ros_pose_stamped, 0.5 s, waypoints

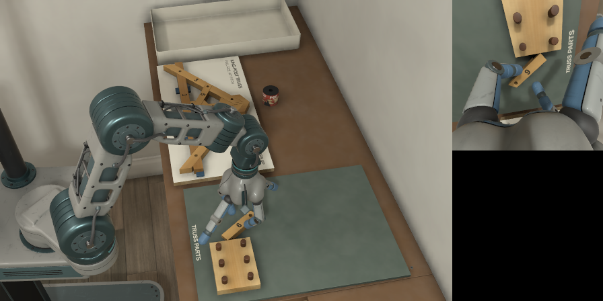R 513 9 66, -7 -7 -100, -68 73 0, 34, tips 0 -27 158, 124 0 138, 0 26 157, -124 0 138. Base. Camera 472 -750 1115, 1 68 -73, 100 -3 -2
pose: {position: {x: 0.5130, y: 0.0093, z: 0.0659}, orientation: {x: 0.367, y: -0.929, z: 0.019, w: 0.043}}
gripper: {position: 0.0339}
thumb: {thumb_x: 0.0000, thumb_y: -0.0268, thumb_z: 0.1576}
index: {index_x: 0.1238, index_y: 0.0000, index_z: 0.1384}
middle: {middle_x: 0.0000, middle_y: 0.0261, middle_z: 0.1572}
ring: {ring_x: -0.1239, ring_y: 0.0000, ring_z: 0.1382}
base: {forward: 0.0000, left: 0.0000, turn_left: 0.000}

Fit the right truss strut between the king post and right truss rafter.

pose: {position: {x: 0.5132, y: 0.0102, z: 0.0371}, orientation: {x: 0.367, y: -0.929, z: 0.019, w: 0.044}}
index: {index_x: 0.1235, index_y: 0.0000, index_z: 0.1384}
middle: {middle_x: 0.0000, middle_y: 0.0265, middle_z: 0.1573}
ring: {ring_x: -0.1240, ring_y: 0.0000, ring_z: 0.1384}
